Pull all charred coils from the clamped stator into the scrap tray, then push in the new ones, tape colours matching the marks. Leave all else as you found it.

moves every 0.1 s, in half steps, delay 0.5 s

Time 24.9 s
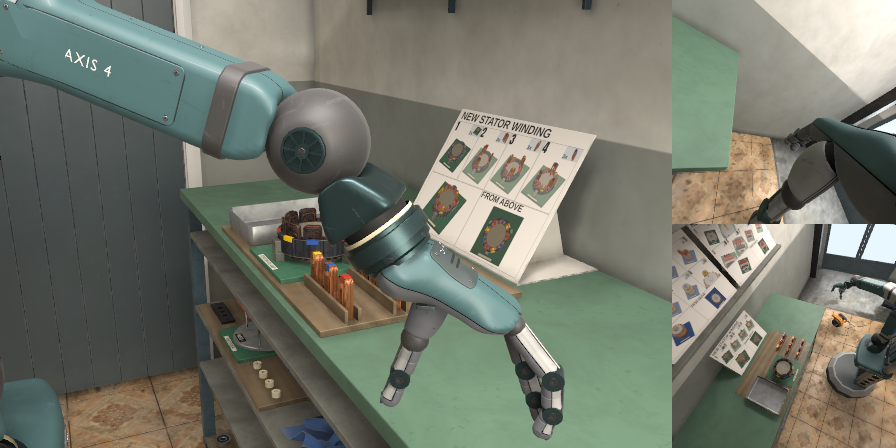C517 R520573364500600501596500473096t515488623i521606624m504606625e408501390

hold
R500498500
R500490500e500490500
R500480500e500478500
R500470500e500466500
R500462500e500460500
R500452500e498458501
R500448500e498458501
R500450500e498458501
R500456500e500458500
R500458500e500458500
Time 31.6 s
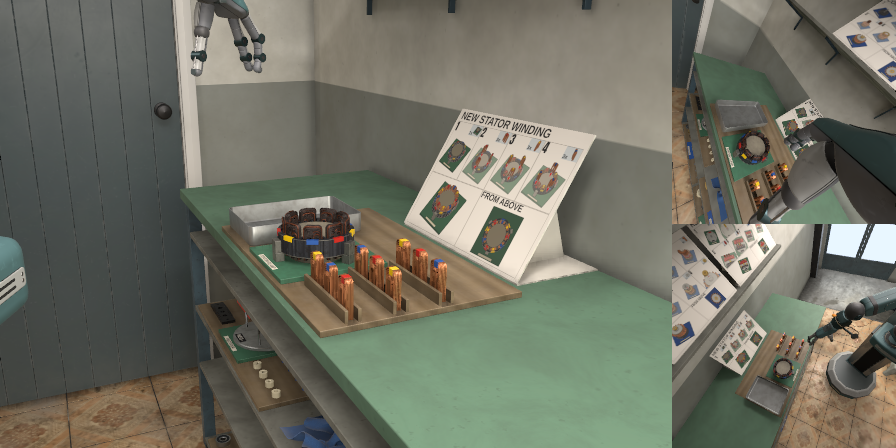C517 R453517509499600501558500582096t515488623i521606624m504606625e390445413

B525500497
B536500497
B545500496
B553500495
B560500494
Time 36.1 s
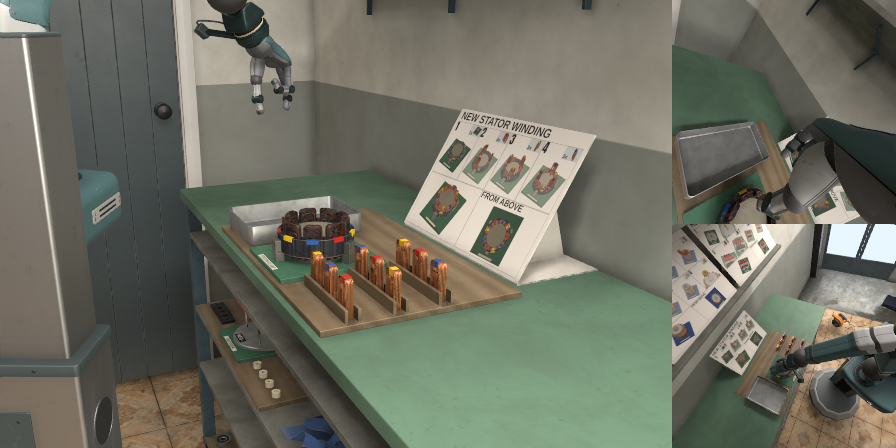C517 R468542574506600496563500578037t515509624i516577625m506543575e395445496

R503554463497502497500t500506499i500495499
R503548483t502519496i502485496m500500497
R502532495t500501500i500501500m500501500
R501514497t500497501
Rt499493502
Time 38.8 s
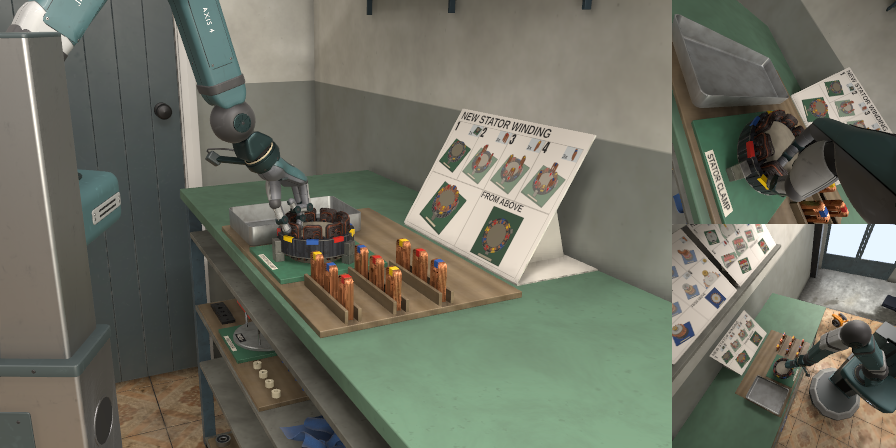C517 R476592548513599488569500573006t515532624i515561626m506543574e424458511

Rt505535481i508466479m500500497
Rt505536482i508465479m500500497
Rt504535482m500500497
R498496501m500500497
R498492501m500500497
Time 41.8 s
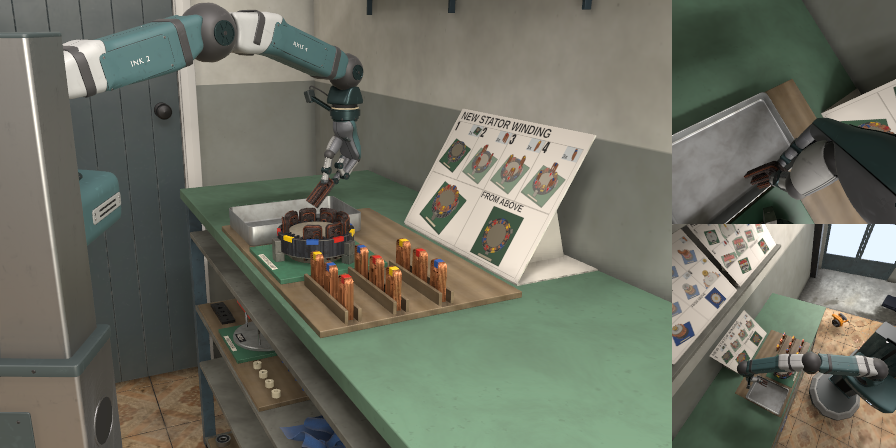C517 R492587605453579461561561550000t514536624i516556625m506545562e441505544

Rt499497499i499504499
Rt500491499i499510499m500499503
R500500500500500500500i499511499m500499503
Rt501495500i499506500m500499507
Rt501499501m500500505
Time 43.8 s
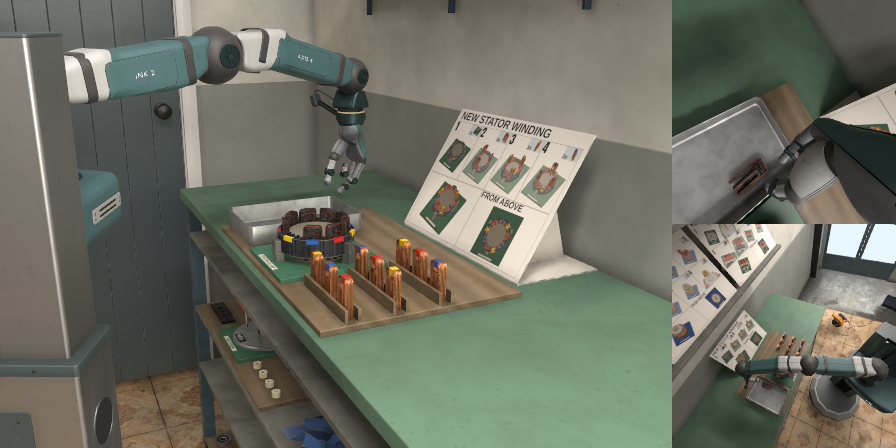C517 R495585607454581463563559550013t515528624i515568625m507543574e443515546

R454500409526530479500
R453500407528530479500
R452500405528530480500
R453502407528530480500
R455504411528528480500
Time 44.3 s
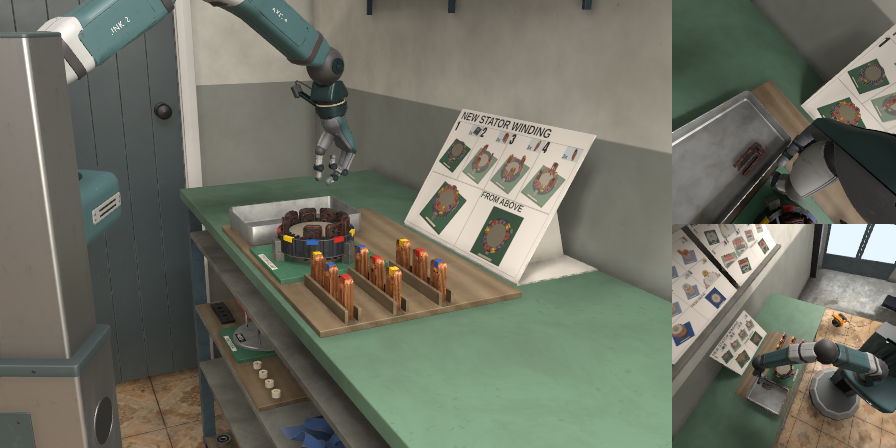C517 R489580593461591485579542545000t516536622i516560624m506543572e435479533

R458506418527526481500
R466508432522520485500
R477518451515514489500
R487538473508508494500
R494550487504504498500
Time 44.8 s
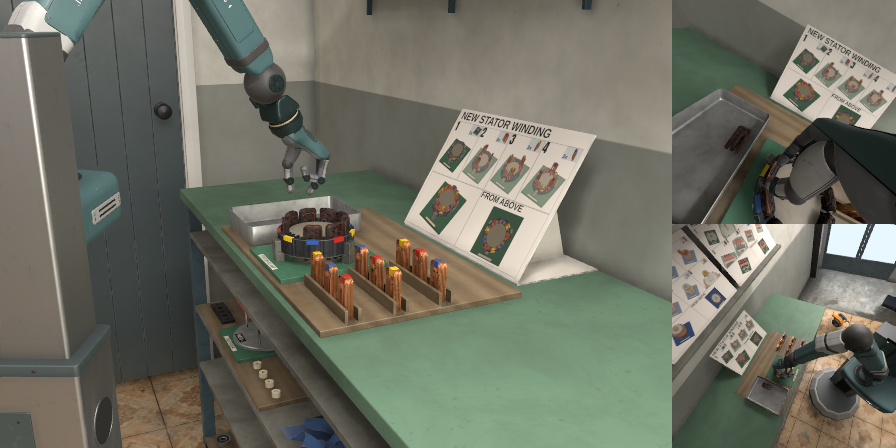C517 R478580569480596520595514528012t515528624i515566625m506543574e421458515

R500550496
R501538497t500505500i500495500
R500520500
R500508500i501494500
Rt500504500i501494500
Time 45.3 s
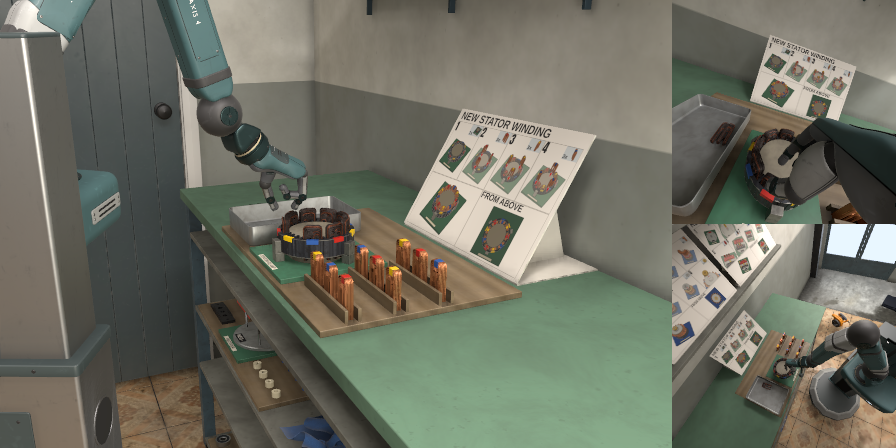C517 R471586556494593537599501515012t515528624i515566625m506543574e420455510

Ri501494500
R500500500t500503500
Rt501508497i502490496m500500499
Rt502522491i504477489m500500497
Rt504534483i507466480
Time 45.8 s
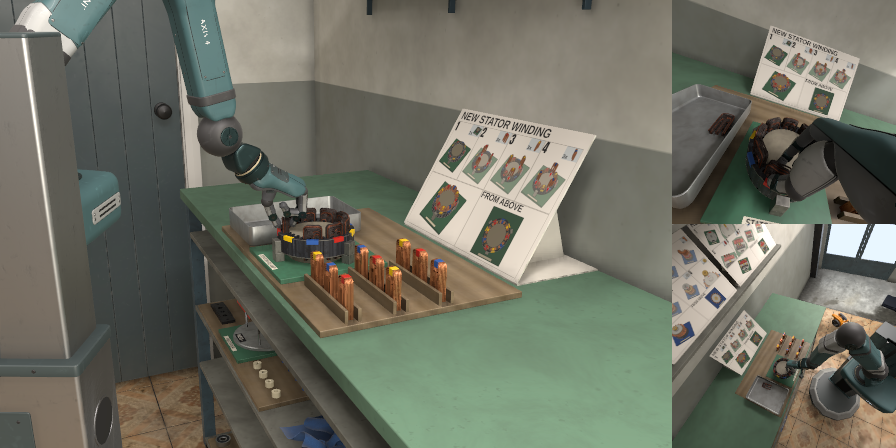C517 R471593556494593537599501515004t515533624i516560626m506543574e426461514

R500500500t505534482i507465479m500500497
Rm500500497
R500498500t504534483m500500497
R500494500m500500497
R500486500m500500497
R500470500
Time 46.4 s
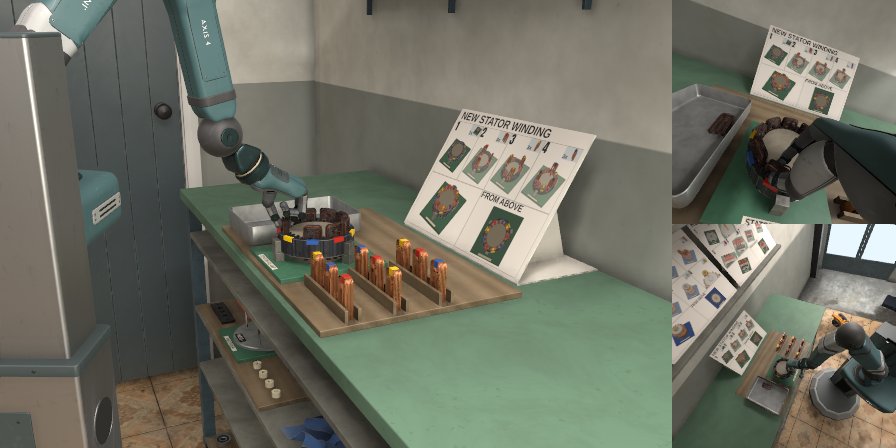C517 R471593556494593537599501515000t516536623i516556625m506543571e426461514

R497454499m500500497
R498446501
R501440502
R501436502m500501498
R502440508500500504500
R508458527498500510500
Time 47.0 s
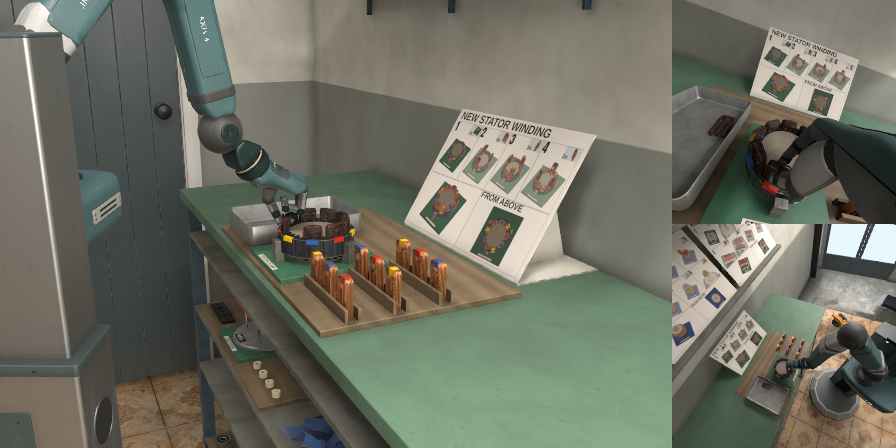C517 R472590556494593537599501515000t515536624i516556625m507544567e424459513

R517478547497502517500t510533483
R527494569494504525500
R533502586490504531500
R534506597487506534500
R534506603485508535500t512533483i507466480
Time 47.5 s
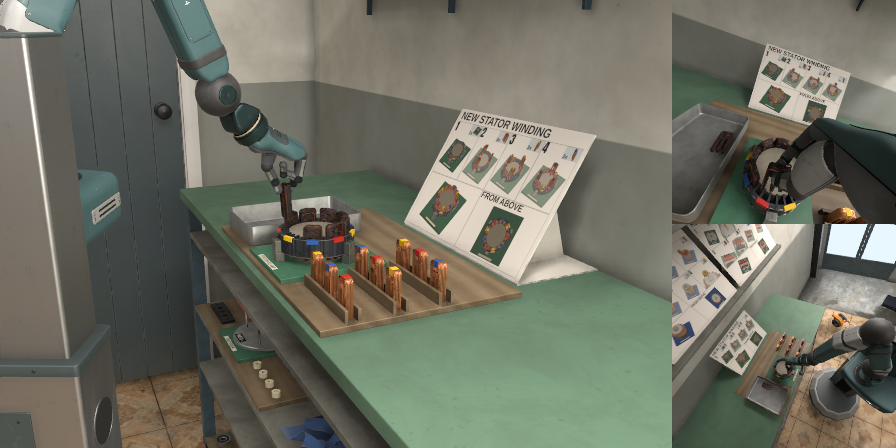C517 R472574556493592537599501514000t511536623i516556625m507545564e411450504

R535506605482508533500
R535506605481508531500
R537506604480510529500
R535508600479510527500t513534482i507467480
R530514590481508522500
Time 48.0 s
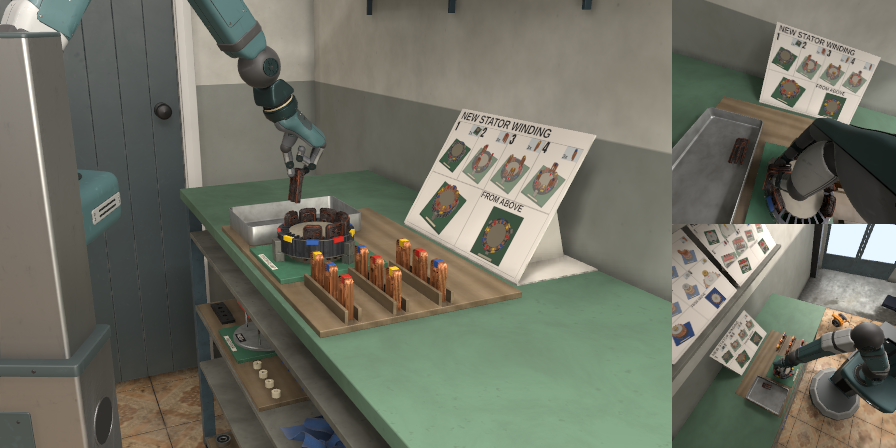C517 R478572576472591531596526510000t510537623i516556625m507545563e417455513

R525526572483508516500
R515546548490506511500
R509566529494502505500
R504576514
R502576504
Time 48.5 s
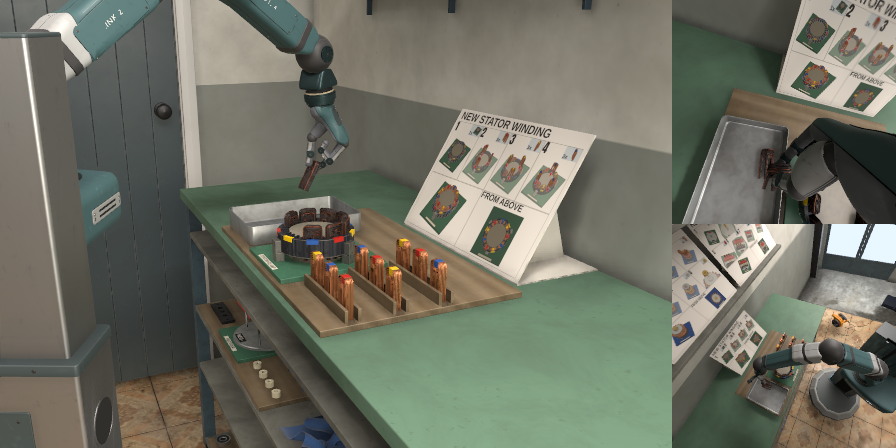C517 R486574603448584517584553494000t511537623i517555625m507545563e432478534

R500558500
R500538500t506524490i504477489
R501518502t500506498i501494498
R501506502500502500500t497499500i500501500
Rt497497500i499503500
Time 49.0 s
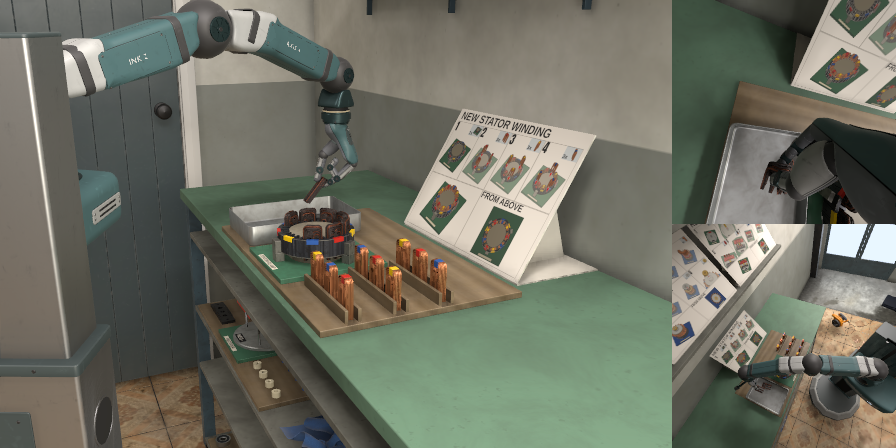C517 R489589615440580511578560485000t514536623i516556625m507545563e439505546

Rt498494500i499506500m500500501
Rt500491500i499510499m500500502
Rt500494501i499508500m500499507
Ri500504500m500499504
Rt501500500m500498505
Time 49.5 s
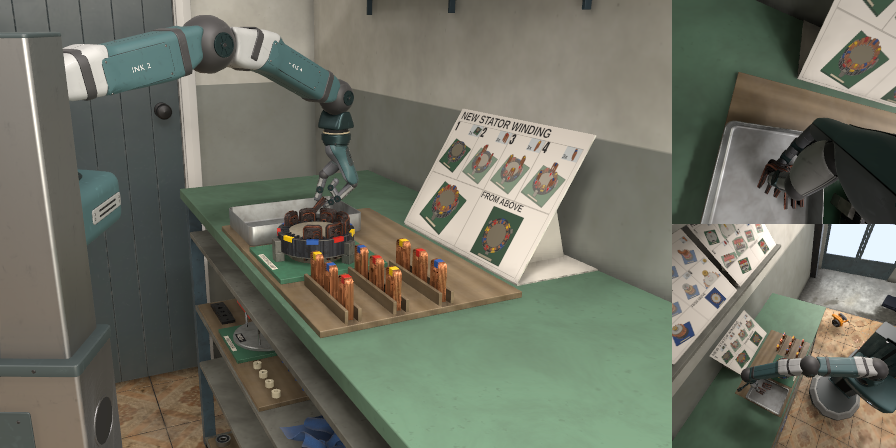C517 R489598615441580511578560485002t516534624i516557626m507545563e440510547

Rm500499504
R505494497t501498500i500502500
R520480495t500498500
R526464495m499501502
R517448494
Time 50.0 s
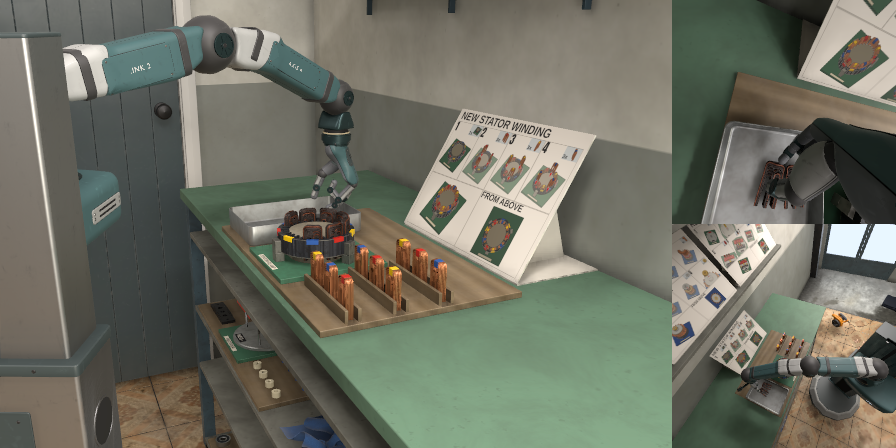C517 R489598615441580511578560485015t514526625i515568625m507544568e440510547

R506436493502496499500t500502500i500499500
R497438484505488496500t500508499i500493499m500500499
R495452469507478492500t500502500i500498500m500500501
R494472454509466487500t501508498i501493498m500500499
R490490441511458482500t500497500i500501500m500501501
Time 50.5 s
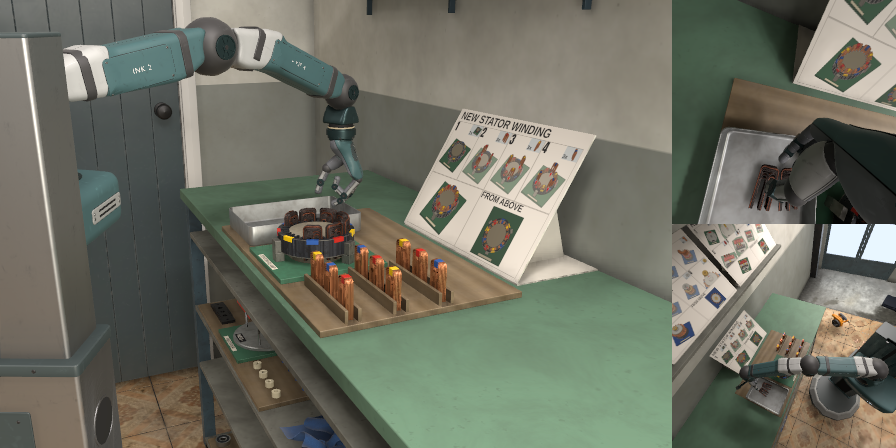C517 R492594614441580511578560485017t515525624i516570625m506543573e442511546

R487496429511450477500i499502501
R484496422511444471500
R482498418507444468500t500498501m500500501
R484498417505446467500
R484498417501446464500
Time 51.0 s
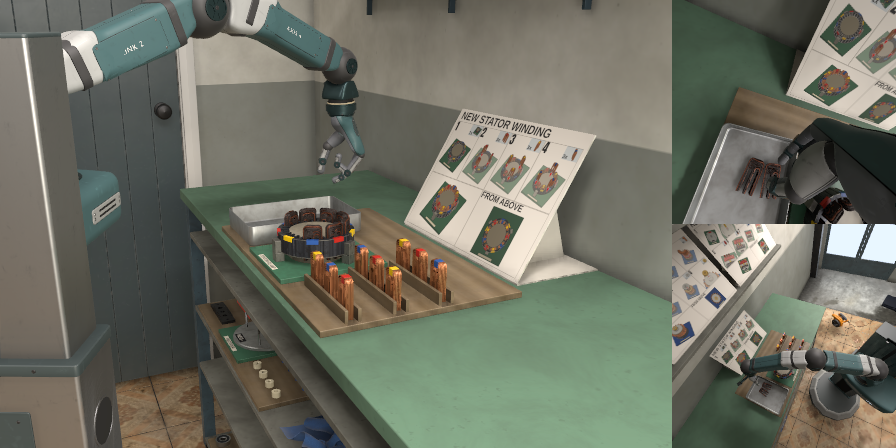C517 R492581608444583506583556501010t515530624i516565625m506543573e439493540

R482500418498446461500
R480500419495448460500
R481500416492450458500
R481502416487452458500
R483504415484454455500
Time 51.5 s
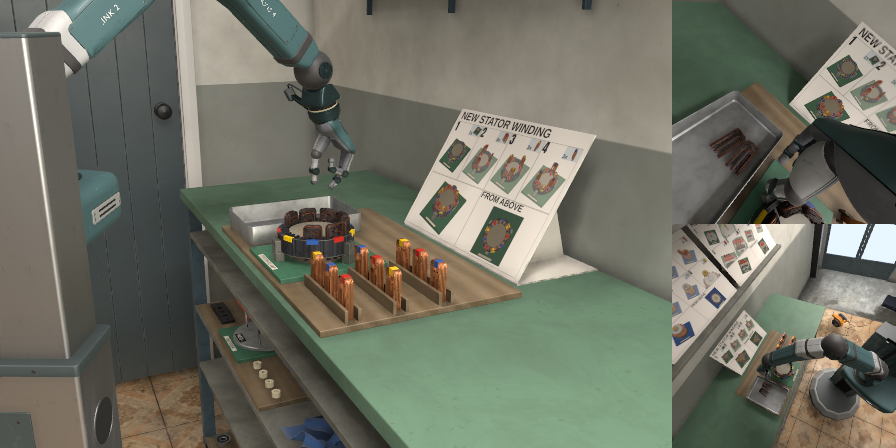C517 R490580587469595492583530548015t515526624i515568626m506544574e431470526

R484504417483458453500
R484504422481462454500
R486506436481470463500
R492516453485480472500
R497538470490488483500
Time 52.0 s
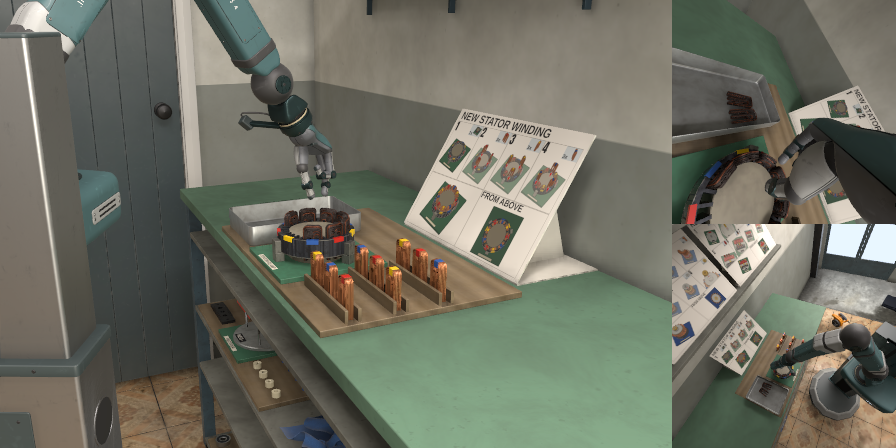C517 R487580564514597483558506582015t515526625i515568626m506544574e422458514

R501552482494494492500
R501552493
R501540497t500506500i500494500
R500522500
R500508500500500500500t500506500i501493500
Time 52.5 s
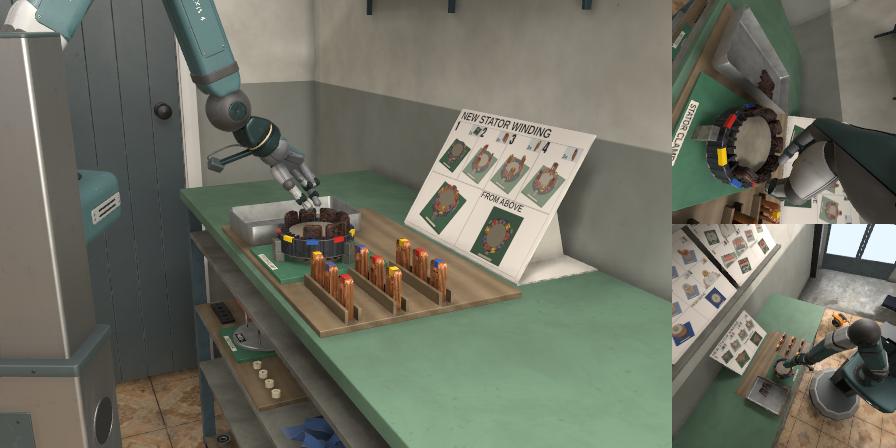C517 R484582546555581480531502595015t515526625i515568626m506544574e420455509

Rt500505500i501493500
Rt500505500i501493500
R500500500t500500499i501493500
Rt501512496i502488495m500500499
Rt502526490i504475488m500500497
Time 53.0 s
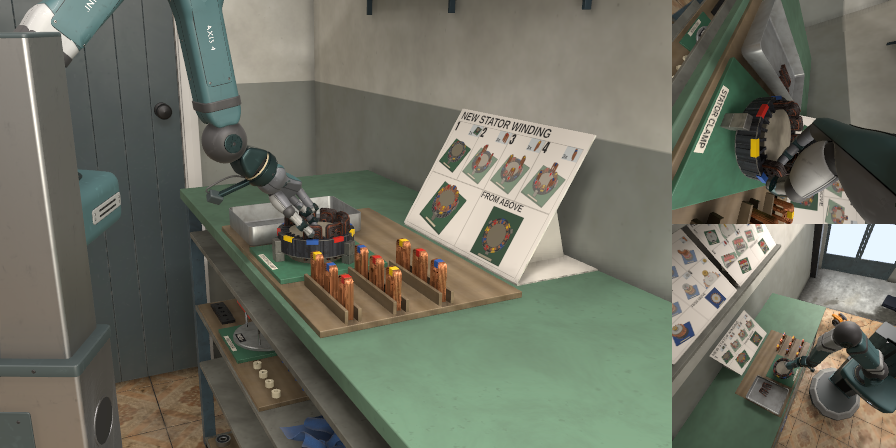C517 R485593544558578479529504596008t515530625i515564626m506544574e430463514

Rt505537481i507465478
Rt505537481m500500497
Rt505537481i507465479m500500497
Rm500500497
Rm500500497
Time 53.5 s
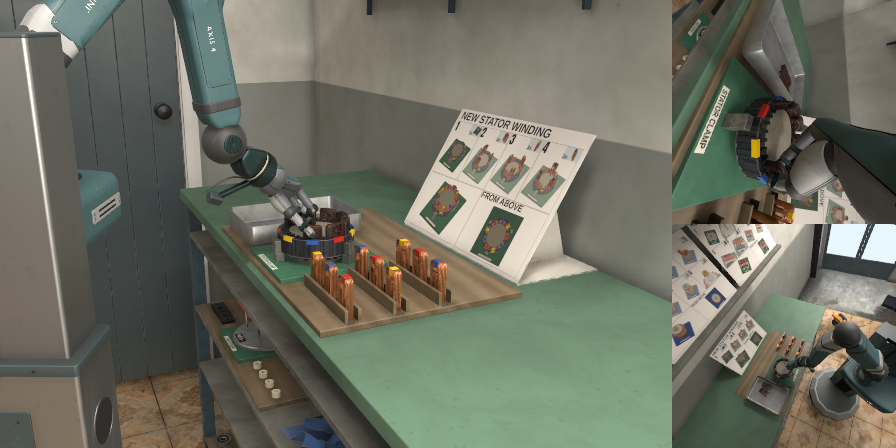C517 R485593544559578479529504596002t515533624i516557627m506544574e430463514

hold
Ri507466480m500500497
hold
R501498497t506538480m500500497
hold
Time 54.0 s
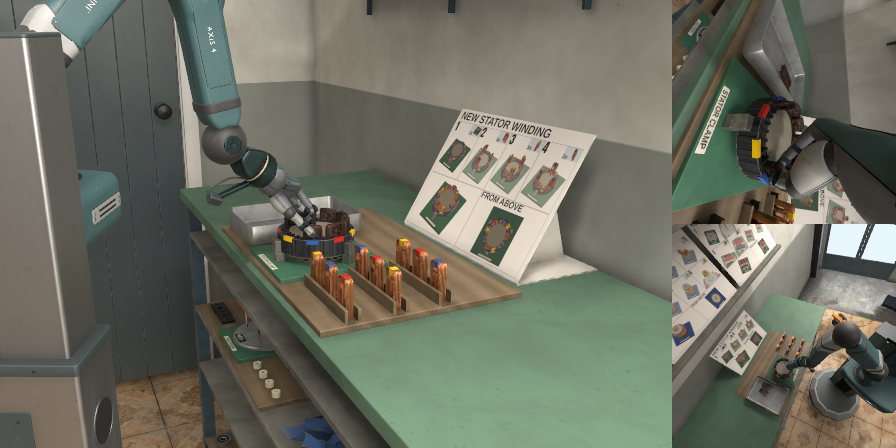C517 R484593544559578480528504596000t515535624i516555625m506544569e430463514

Rm500501497
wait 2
R501496497
R501494497
R502492499
R501490497
R501486497
R499488498
R499478498
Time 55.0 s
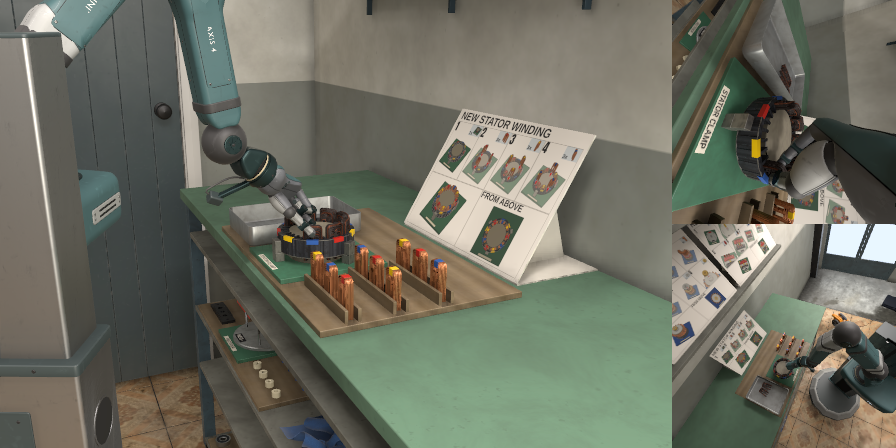C517 R484593544558578479529504596000t515535624i517556625m506545563e430463514

R501458497
R501440497t506536481i507465479
R500430500
R501434506500500504500
R501446517498500510500
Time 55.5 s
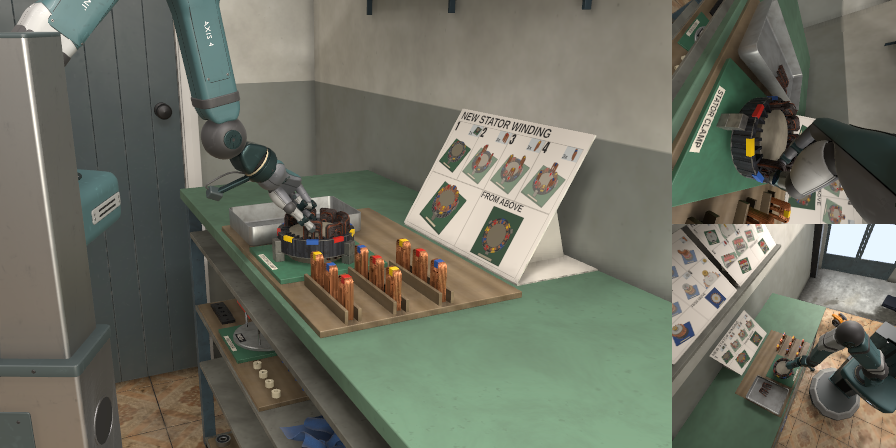C517 R484590544559578479529504596000t515536624i517556626m506545563e428461513

R502466537498500519500
R500486557496502528500
R500500581493502536500
R498504600489504543500
R497504609483506545500
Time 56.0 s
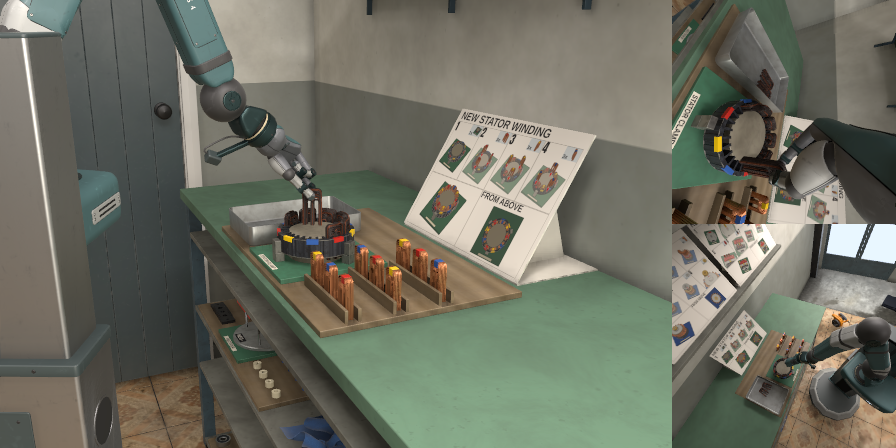C517 R484574545557580479529505596000t515536624i516556626m506545563e415452505

R496506612481508544500
R495508613477510541500
R495508613474510539500
R495512604474508534500
R495518590475508527500
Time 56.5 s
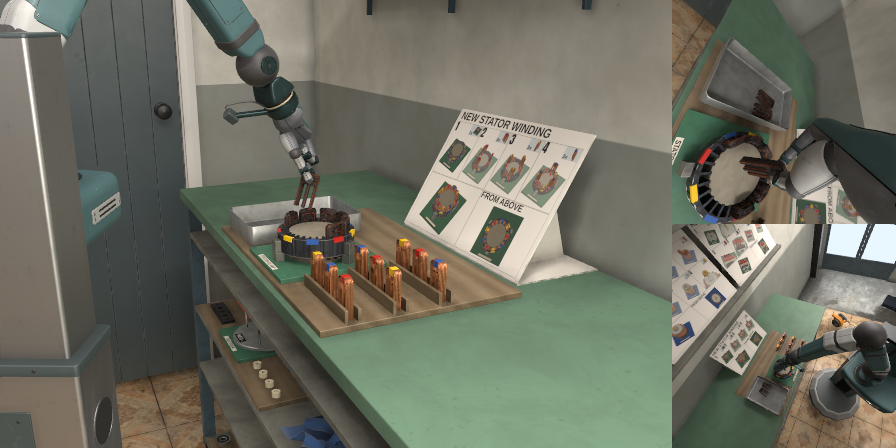C517 R483572564529591471527521594000t515536624i516556626m506545563e415453510

R497538565481506520500
R497564541488504512500
R499580522494502505500
R500584509
R500570500
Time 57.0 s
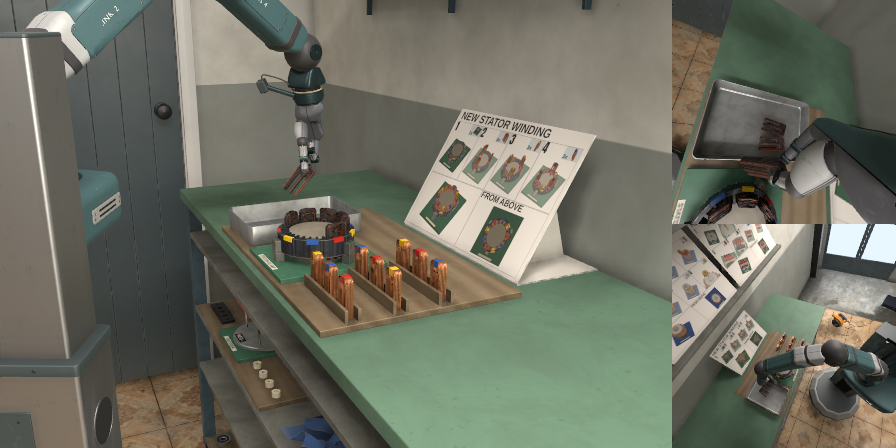C517 R480575592494585448521552583000t515536624i516556626m506545563e428472532

R501550497t505531485i506469483
R502528499t502514496i502486495
R500512500t500499500i500501500
Rt500497500i500502500
Rt500496499i500504499
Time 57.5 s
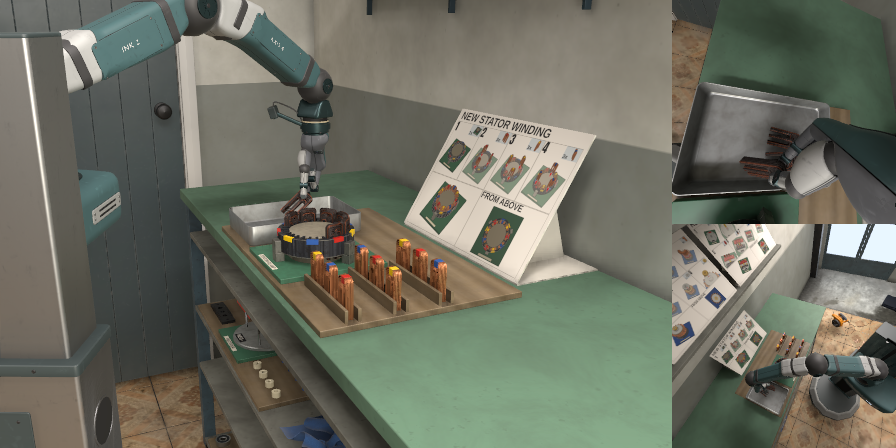C517 R479593599485579441519561577000t515536624i516556626m506545563e434494545

Rt500490500i499510499m500499504
Rt500492500
Rt500496500i499505500m500499508
Rm500500505
Ri500499500m500501504
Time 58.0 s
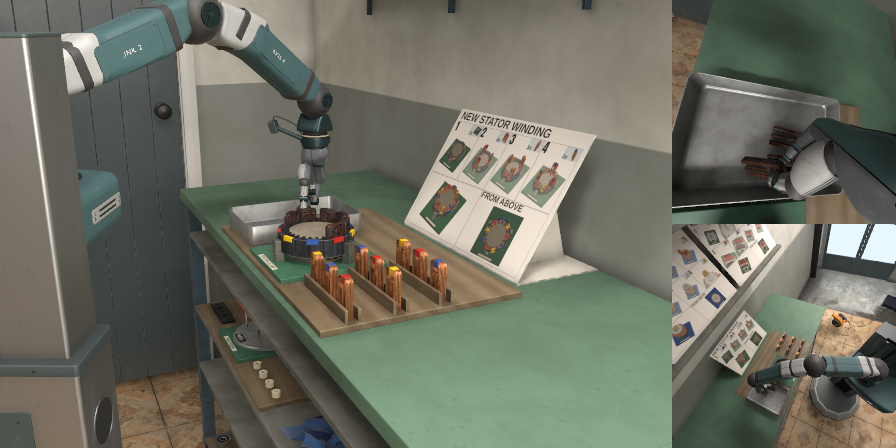C517 R479599599486580441519560577004t515533624i516559626m506545563e435498546

Rt500500501m500500502
Rm500500502
R499500503m500500502
Rm500500502
Rm500500502
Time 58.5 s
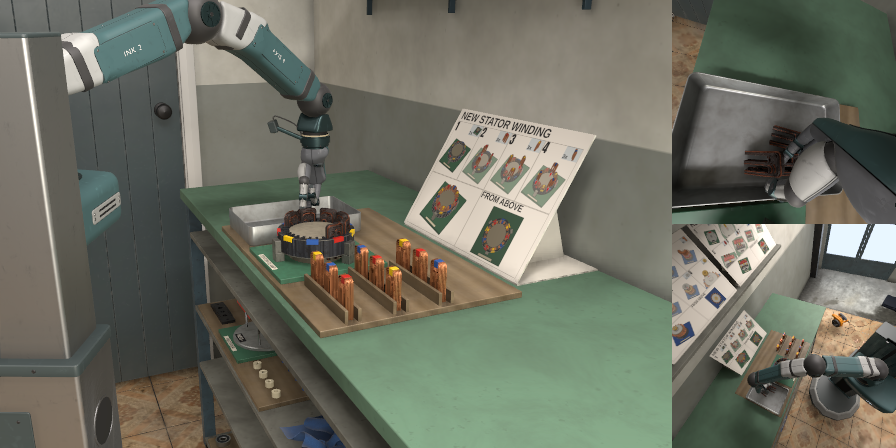C517 R479599599486580441519560578015t515526624i515568625m506544570e435498546

hold
hold
R504486514t500498500i500501500
R507468525
R506450522
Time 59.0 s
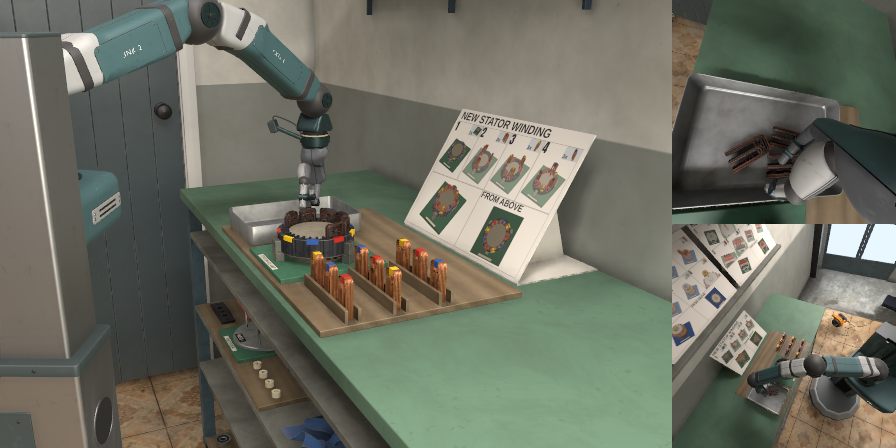C517 R479599600486580441519560578015t515526625i515568625m506544574e435498546

R503438507502502499500i500501500
R499434494505510496500
R497442484506520495500
R496462473514532491500
R496484462520544486500
R494494450526556486500
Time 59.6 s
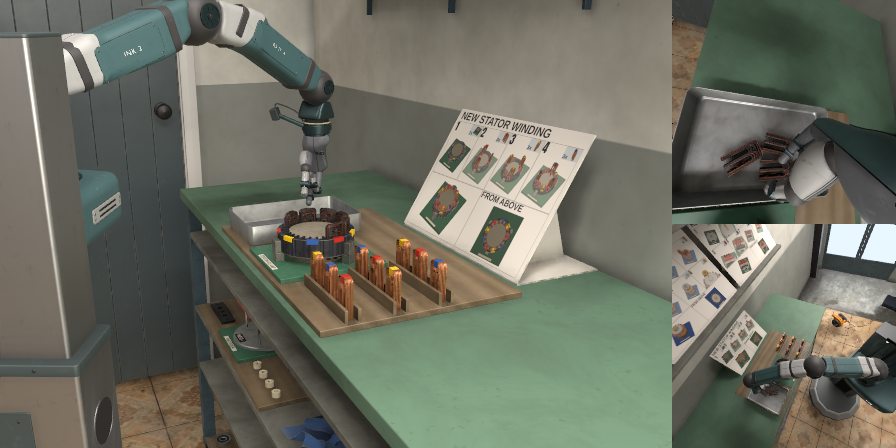C517 R480591604486580442519560578017t515524625i515569625m506544574e435498547

R491496442531564486500
R490496441536566488500
R489498439539566489500
R489500439540564491500
R489500439542562492500
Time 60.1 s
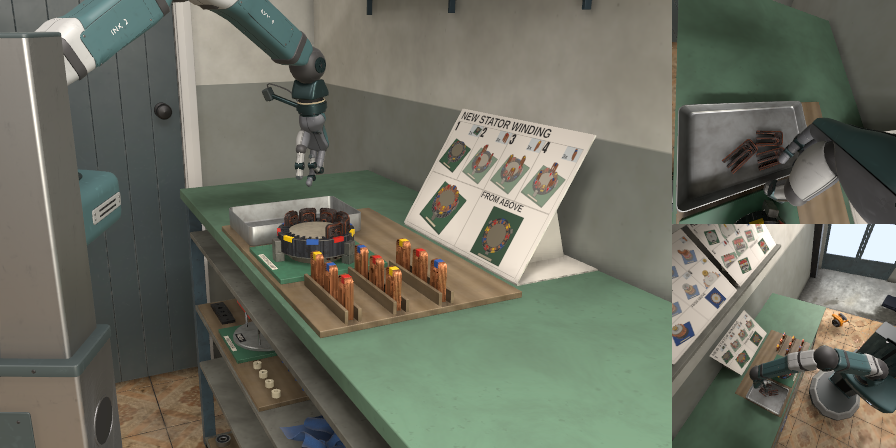C517 R479581597478588458546547575018t515524625i515569625m506544574e430481538

R489502437545560492500
R489504437548558495500
R488504440549556497500
R489506443549550497500
R489508452543540498500
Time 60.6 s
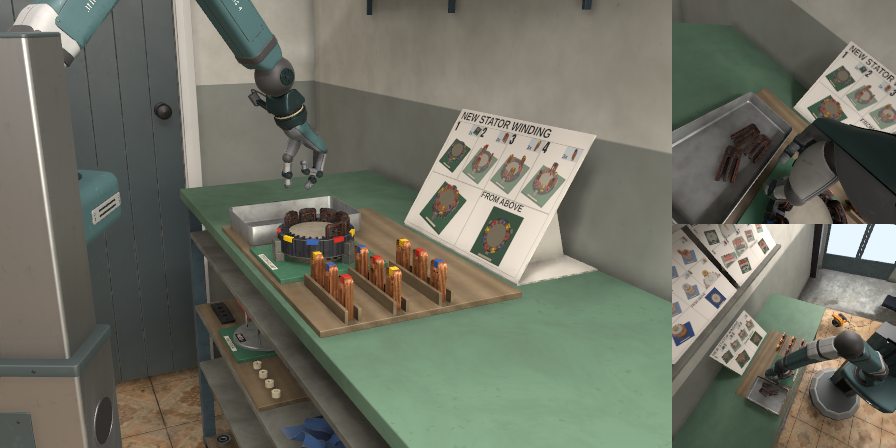C517 R477581583476597507588519544018t515524625i515569625m506544574e423462522

R491514462535530499500
R496534478522520499500
R499552489511510499500
R500554496504504500500
R501544497t500506500i500495500
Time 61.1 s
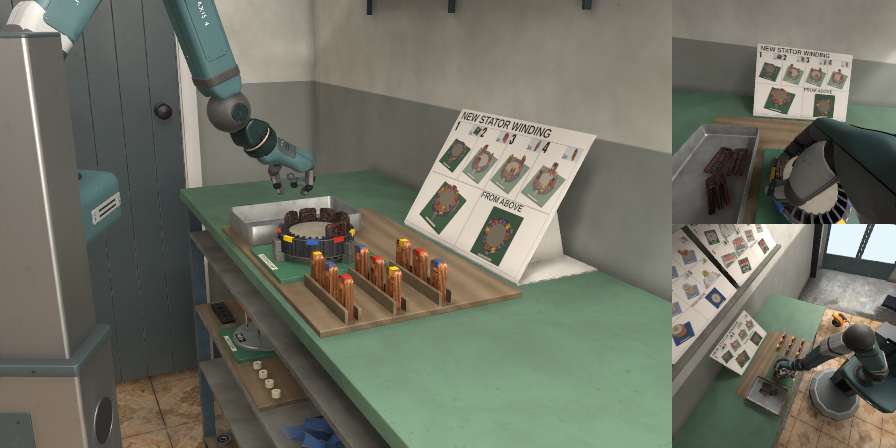C517 R474581569495582557600506500018t515524625i515569625m506544574e420457514

R500526500
R500512500t500506500i500495500
Rt500505500i500495500
Rt500505500i500495500
Rt500505500i500495500
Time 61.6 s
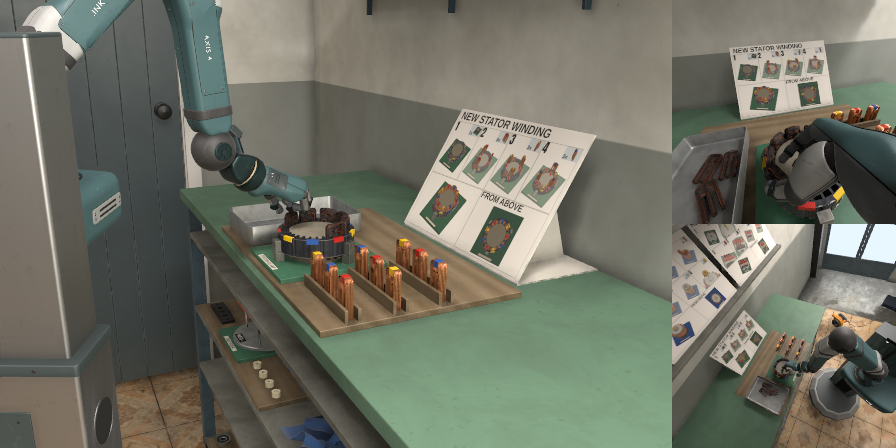C517 R474591565503572569599507488017t515524625i515569625m506544574e430465520

Rt500501500i501494500
Rt500509497i501492497
Rt502523491i504479491m500500497
Rt503529488i505475488
Rt503529487i505475488m500500497
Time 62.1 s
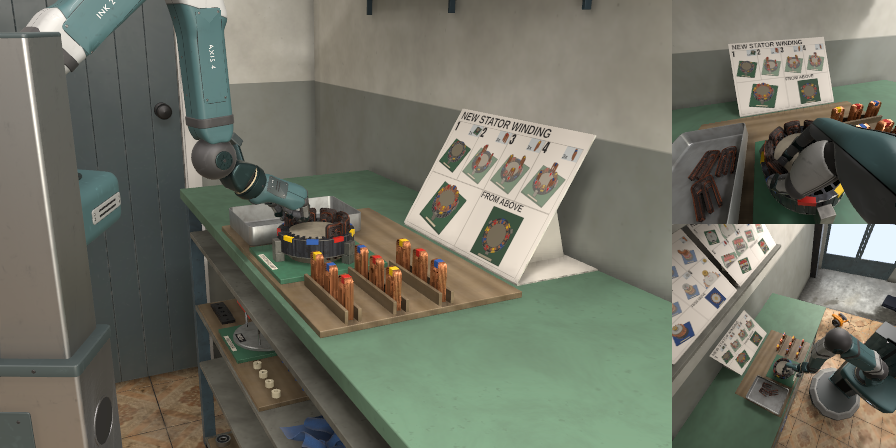C517 R474593565503572569599507488005t515532625i515561626m506544574e432468522

Rt503532485i506472486m500500497
Rt503535482i506469483m500500497
Rt504537481i507468482m500500497
R499496503t503537481m500500497
R499494503m500500497
R499490503
R499488503m500500497
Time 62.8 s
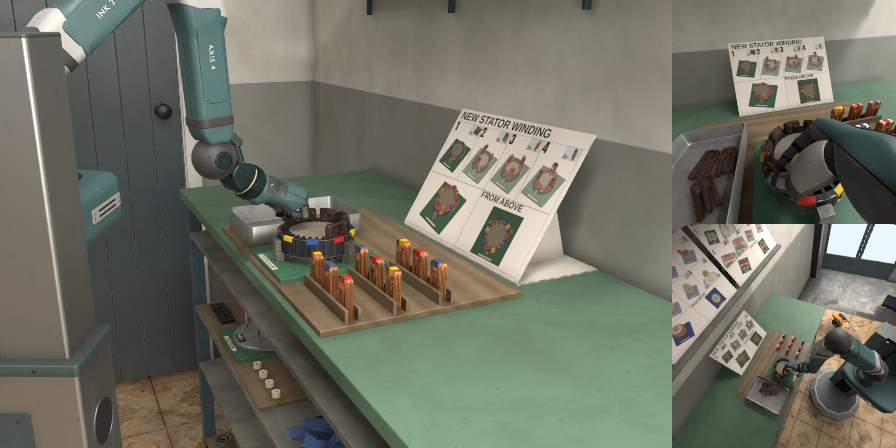C517 R474593565503572569599507488001t516534624i516557625m507544570e432469522

R499486503
R499484503
R500472504i506470483m500501498
R499454503
R499438503
R499432503
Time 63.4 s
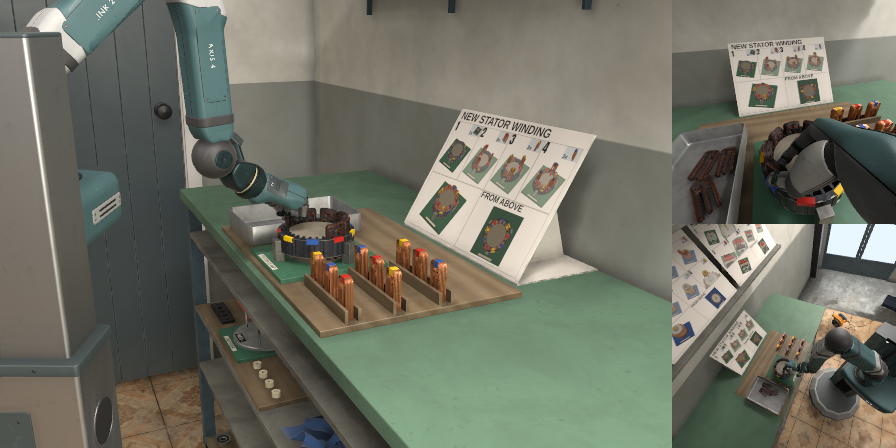C517 R474593565503573569599507488000t517535624i516556624m507544565e432468521

R500434509499498503500
R502444519499500507500
R510466535496500515500
R515488552493500523500t510533483i506469482
R522500576490502531500
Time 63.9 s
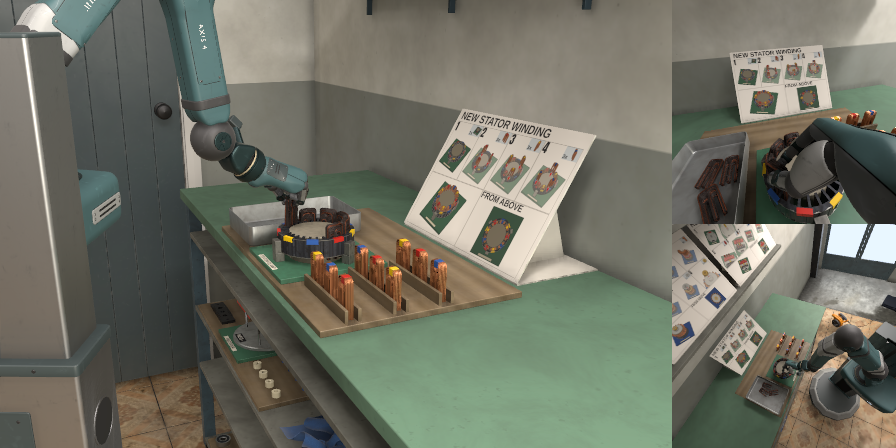C517 R474583565503572569599507488000t517535624i516556624m507545563e425461516

R525502592486502537500
R525502598481504540500t513532483
R526504600479506540500
R526506600477506537500t514533483
R527504602475506536500
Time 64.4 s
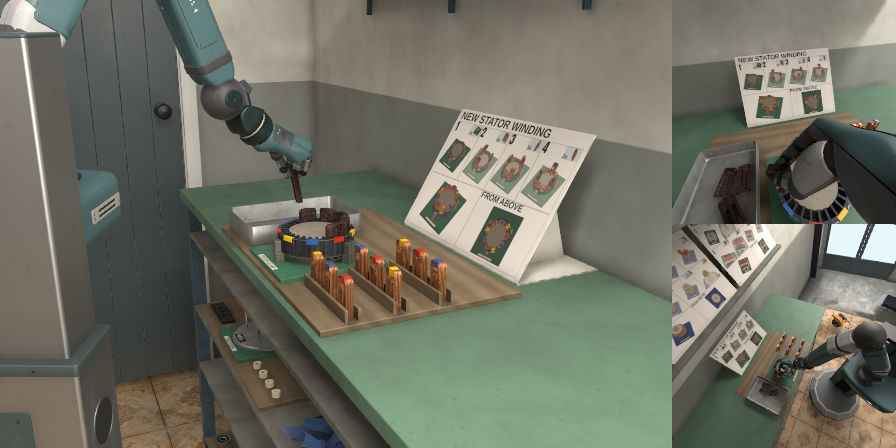C517 R475572572495574567598517487000t509538623i517557625m507545562e415454510

R526504600474508534500
R525504597474508530500t514533482
R521510585478508523500
R517520571481506520500t515533482
R511542552484504514500
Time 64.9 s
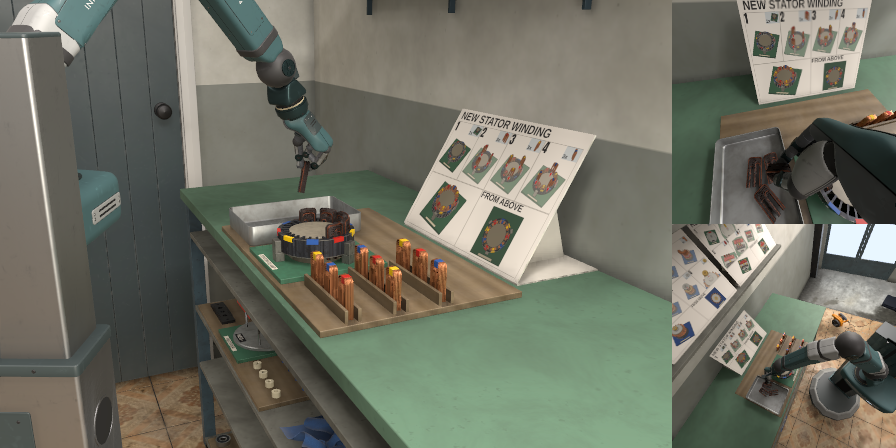C517 R481573598471579553585547477000t509538623i517557625m507545562e423464524

R506566532491502509500
R505578515
R503578505
R501564502t504533483
R501546502t500528487i506473486
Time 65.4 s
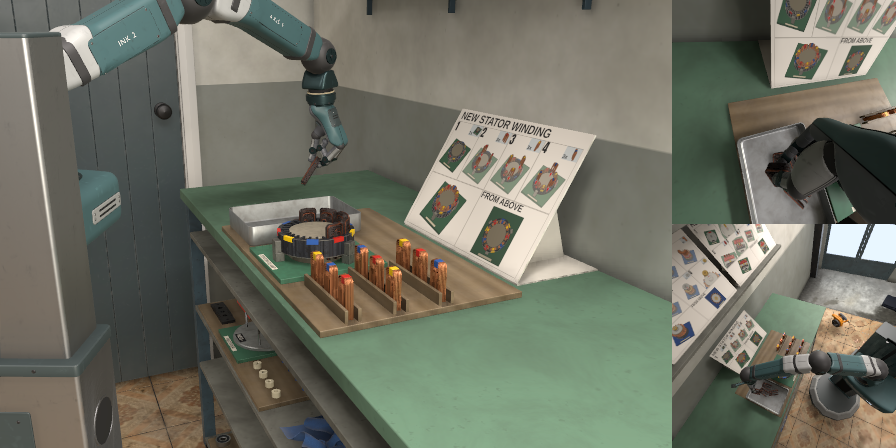C517 R486577621453580537569560459000t511538623i517557625m507545562e434493545

R502526499t498511496i502488496
R502510499t497498500i500501500
R500502500500502500500t497496500i500503500
Rt498495500i500504500
Rt496490501i500508500m500499504
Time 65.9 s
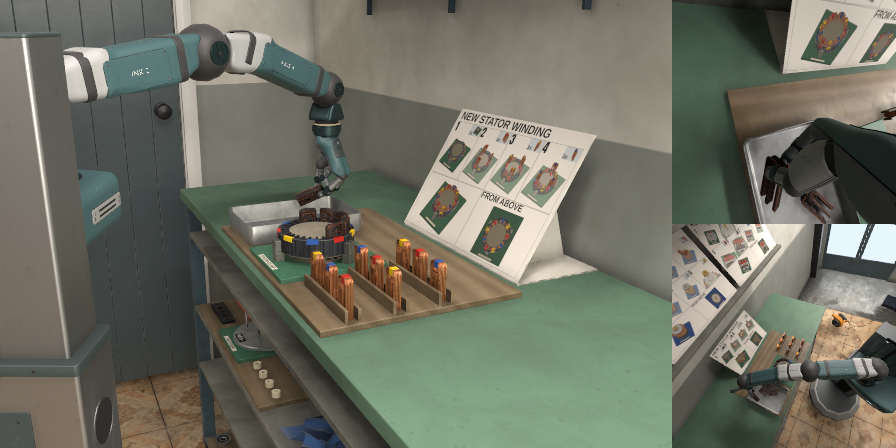C517 R486596626450580533566560455000t525539623i516557625m507545562e437515551

Rt494491501i499508500
Rt494494501i499505500m500499508
Ri499501500
Rt498498500i500501500m500500502
R509488491t499498500m499500502
